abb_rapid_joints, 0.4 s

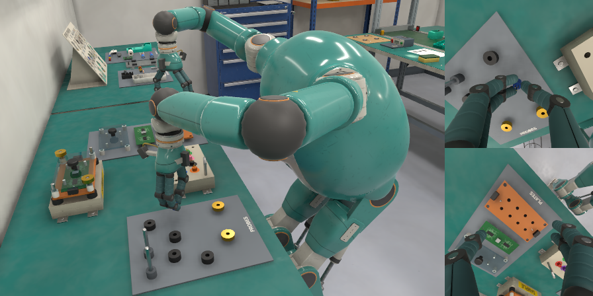R joints 105 99 -58 128 110 -94 -78, 390 -292 940, 0 0 -100, -71 71 0, 110, tips 0 -64 146, 12 63 147, -12 63 147. L joints 117 73 -84 118 -86 83 -58, 466 187 848, 4 5 -100, -63 -77 -7, 4, tips 0 11 145, 12 -9 146, -12 -10 146. Torso joints 364. Base. Camera 520 891 1347, -21 -86 -46, -96 26 -5
T_ROB_R: MoveAbsJ [105.3,98.9,-57.6,128.4,110.2,-94.5,-77.5], vmax, fine, tool0;
T_ROB_R: g_MoveTo 109.6;
T_ROB_R: Set_thumb [0.0,-64.0,145.6];
T_ROB_R: Set_index [11.5,62.8,147.0];
T_ROB_R: Set_middle [-11.5,62.8,147.0];
T_ROB_L: MoveAbsJ [116.8,72.6,-83.7,118.4,-85.7,83.0,-57.8], vmax, fine, tool0;
T_ROB_L: g_MoveTo 4.0;
T_ROB_L: Set_thumb [0.0,11.2,144.9];
T_ROB_L: Set_index [11.5,-9.4,145.7];
T_ROB_L: Set_middle [-11.5,-10.3,146.4];
Set_torso [364.5];
Set_base [0.0,0.0,0.0];

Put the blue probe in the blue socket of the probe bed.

T_ROB_R: MoveAbsJ [104.9,98.9,-57.8,128.5,109.9,-94.2,-77.5], vmax, fine, tool0;
T_ROB_R: g_MoveTo 109.7;
T_ROB_R: Set_thumb [0.0,-63.9,145.8];
T_ROB_R: Set_index [11.5,63.0,147.0];
T_ROB_R: Set_middle [-11.5,63.0,147.0];
T_ROB_L: MoveAbsJ [122.5,60.8,-82.5,118.0,-82.1,85.6,-45.7], vmax, fine, tool0;
T_ROB_L: g_MoveTo 0.0;
T_ROB_L: Set_thumb [0.0,7.0,142.8];
T_ROB_L: Set_index [11.5,-7.2,145.6];
T_ROB_L: Set_middle [-11.5,-6.3,144.9];
Set_torso [366.4];
